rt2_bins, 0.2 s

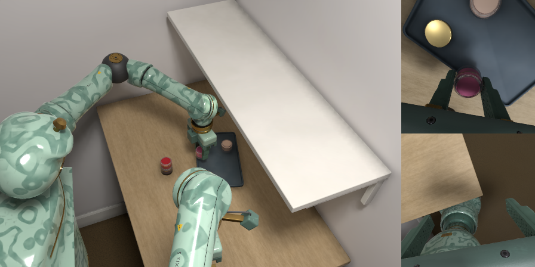R 433 -182 323, 0 0 -100, 0 -100 0, 110. L 555 290 55, 0 1 -100, 26 -96 -1, 38. Base. Camera 348 -500 1033, 17 65 -74, 97 -24 1

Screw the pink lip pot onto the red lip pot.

0 128 128 128 128 128 128 0 100 131 138 129 127 213 180 128 128 128
